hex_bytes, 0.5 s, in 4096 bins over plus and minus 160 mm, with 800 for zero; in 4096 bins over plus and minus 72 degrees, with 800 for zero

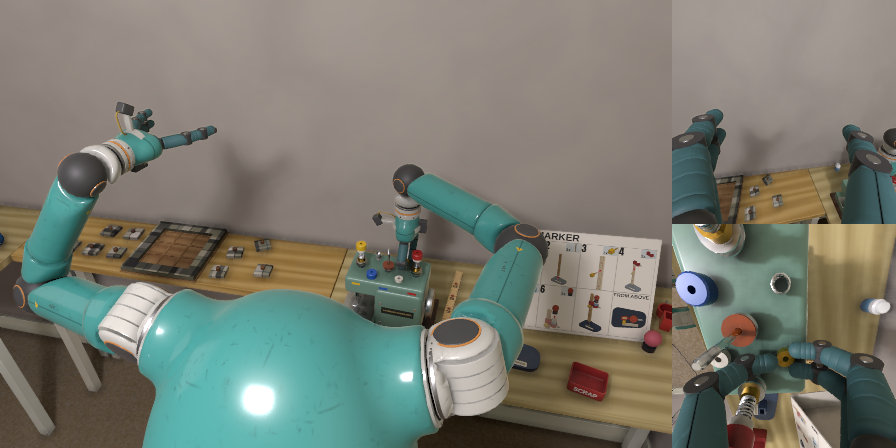R 140 822 966, 1 100 -1, 30 1 95, 10, tips 0 -14 129, 12 13 131, -12 12 131. L -327 418 924, 40 7 91, 91 2 -40, 126, tips 0 75 145, 12 -74 147, -12 -74 147. Base. Camera 985, -2 59 81, 100 4 0

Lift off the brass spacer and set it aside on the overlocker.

7FE8008378017FE807E1A8007A681D80086281E80085E81B800800800800800800000800800800800800800800800800800800800
